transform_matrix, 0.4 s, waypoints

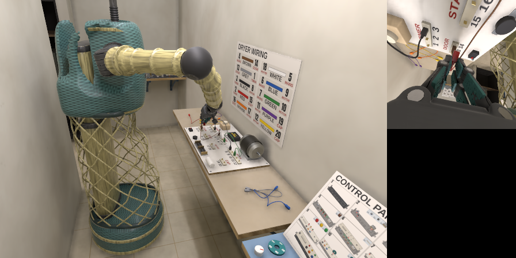R 553 -21 960, -18 67 -72, -96 -26 0, 11. Base. Camera 441 -1426 1589, 3 89 -45, 100 -2 3
matrix: 0.191 -0.964 -0.183 0.553 -0.696 -0.264 0.667 -0.021 -0.692 -0.001 -0.722 0.960; gripper: 0.011
base: 0.000 0.000 0.000

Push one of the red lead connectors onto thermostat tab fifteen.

matrix: 0.178 -0.969 -0.172 0.559 -0.687 -0.248 0.683 -0.044 -0.705 -0.004 -0.709 0.925; gripper: 0.009
